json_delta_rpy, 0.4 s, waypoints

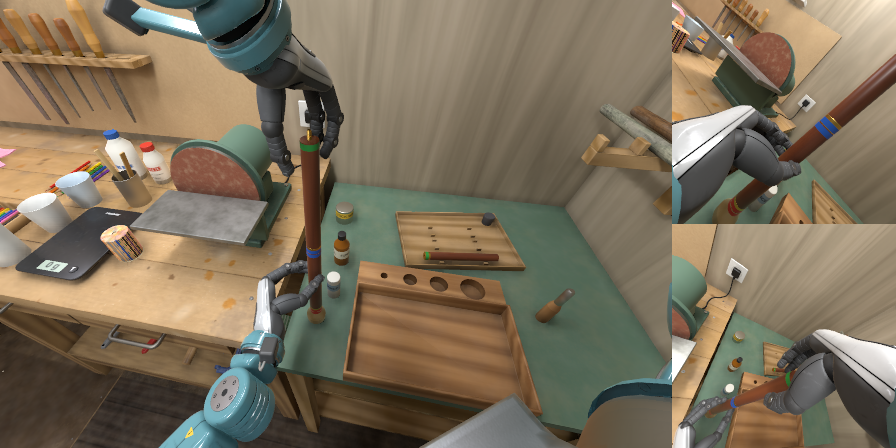R 427 -107 430, 0 0 -100, 53 -85 0, 42, tips 15 18 124, 22 75 126, 4 75 125. L 426 -99 185, 33 -94 -8, -94 -33 0, 19, tips 15 -27 124, 21 -61 126, 5 -62 125. Base. Head -22 44. Camera 133 -31 600, 67 -27 -69, -38 -93 0

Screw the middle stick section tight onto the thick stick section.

{"right": {"position": {"x": -4.2, "y": -4.1, "z": -1.1}, "rotation": {"roll": 1.7, "pitch": -1.2, "yaw": -0.5}, "grip": 0.31, "thumb": {"thumb_x": 0.0, "thumb_y": 6.1, "thumb_z": 0.0}, "index": {"index_x": 0.0, "index_y": -7.4, "index_z": 0.0}, "middle": {"middle_x": 0.0, "middle_y": -6.2, "middle_z": 0.0}}, "left": {"position": {"x": -0.2, "y": 0.0, "z": 0.1}, "grip": 0.04, "thumb": {"thumb_x": 5.7, "thumb_y": -40.4, "thumb_z": -18.2}, "index": {"index_x": -1.6, "index_y": 28.9, "index_z": -14.2}, "middle": {"middle_x": 0.3, "middle_y": 12.6, "middle_z": -5.6}}, "base": {"forward": 0.0, "left": 0.2, "turn_left": 0.0}}
